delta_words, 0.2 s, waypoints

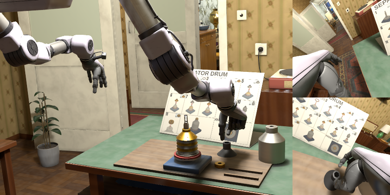R 258 489 1458, -14 98 13, 66 0 75, 23, tips 15 20 124, 23 72 126, 5 43 74, -11 40 66, -27 37 59. L -224 351 1777, 0 100 0, -21 0 -98, 96, tips 15 12 123, 26 -105 124, 5 -106 125, -16 -106 122, -40 -102 103. Base. Camera 575, -1 22 97, 100 6 0

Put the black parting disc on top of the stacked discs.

R right 3 down 11 away 4 ccw 1 tipright 1 close 1t500500500i500499500m500500500r500499499l500500500 L right 0 tipaway 0 B500500500
